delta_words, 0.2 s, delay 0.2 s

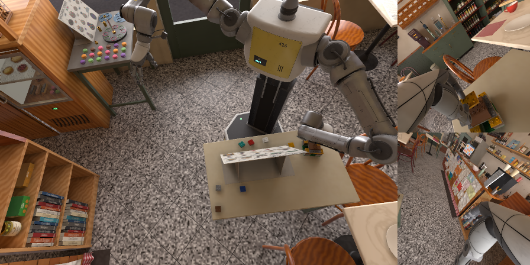R -319 713 697, 0 100 0, -58 0 -82, 104, tips 9 -10 133, 25 112 135, 6 113 135, -11 113 131. L 562 1125 500, 0 100 1, -100 0 1, 6, tips 17 -35 122, 18 -66 124, 7 -49 68, -11 -47 60. Base. Camera 1268, -10 88 46, 99 11 0

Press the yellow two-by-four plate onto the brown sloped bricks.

R right 1 tipaway 0m500500500 L right 1 down 27 cw 3 close 5t500493498i501507497m500500501r500500500 B500500500
